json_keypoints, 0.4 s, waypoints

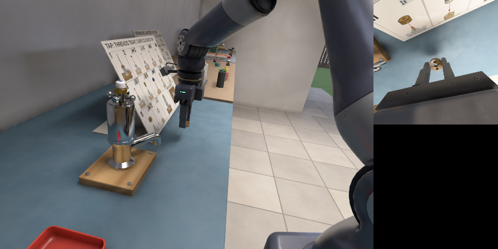R 292 -448 919, 0 0 -100, -32 -95 0, 31. Camera 353 172 1194, -10 -90 -42, -99 6 11
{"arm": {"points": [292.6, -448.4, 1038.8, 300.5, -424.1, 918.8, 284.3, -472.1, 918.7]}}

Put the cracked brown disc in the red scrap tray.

{"arm": {"points": [293.9, -447.2, 1132.9, 296.9, -436.7, 1012.9, 290.5, -457.2, 1012.9]}}
